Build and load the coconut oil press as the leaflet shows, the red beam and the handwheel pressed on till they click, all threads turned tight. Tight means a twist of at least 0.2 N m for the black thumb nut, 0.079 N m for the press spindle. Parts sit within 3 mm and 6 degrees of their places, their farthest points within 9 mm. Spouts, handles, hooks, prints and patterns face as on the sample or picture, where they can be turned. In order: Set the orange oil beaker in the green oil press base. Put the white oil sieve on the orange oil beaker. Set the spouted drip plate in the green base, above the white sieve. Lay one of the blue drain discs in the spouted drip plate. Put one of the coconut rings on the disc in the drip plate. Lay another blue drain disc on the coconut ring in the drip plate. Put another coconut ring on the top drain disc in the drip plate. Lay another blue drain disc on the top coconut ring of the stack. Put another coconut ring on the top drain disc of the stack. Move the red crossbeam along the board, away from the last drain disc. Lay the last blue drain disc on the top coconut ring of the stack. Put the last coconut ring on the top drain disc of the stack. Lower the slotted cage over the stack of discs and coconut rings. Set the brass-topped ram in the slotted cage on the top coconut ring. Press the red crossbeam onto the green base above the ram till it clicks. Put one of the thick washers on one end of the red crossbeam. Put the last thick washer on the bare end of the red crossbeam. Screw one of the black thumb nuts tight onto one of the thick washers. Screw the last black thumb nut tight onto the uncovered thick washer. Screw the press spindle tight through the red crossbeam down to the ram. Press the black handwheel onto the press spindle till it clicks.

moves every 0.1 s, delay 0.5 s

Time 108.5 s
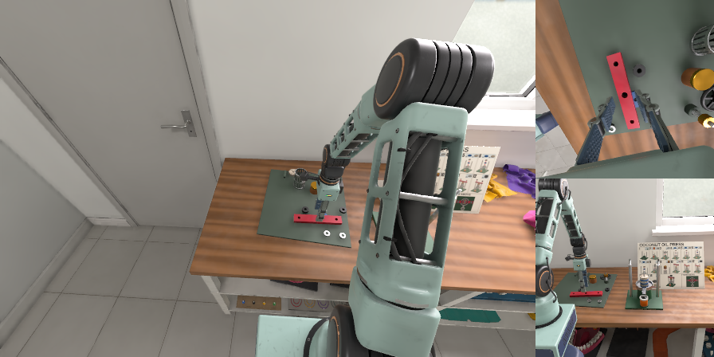C545 R551661370500600500508500600046e548520316

R500512500
R500505500
hold
hold
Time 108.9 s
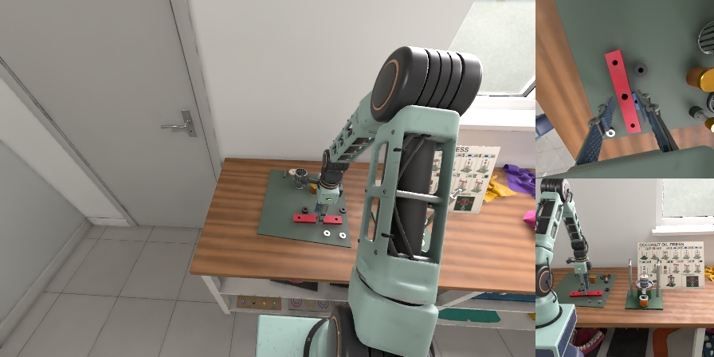C545 R551667370500600500508500600046e549524320

R500500500500500500476
hold
hold
hold
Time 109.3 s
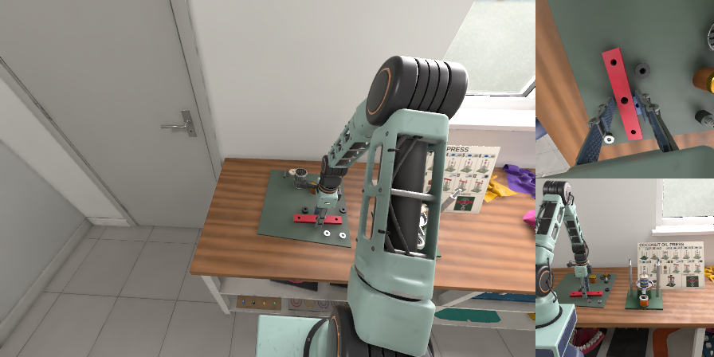C545 R551671370500600500508500600046e549526322

hold
hold
hold
hold
R500493500
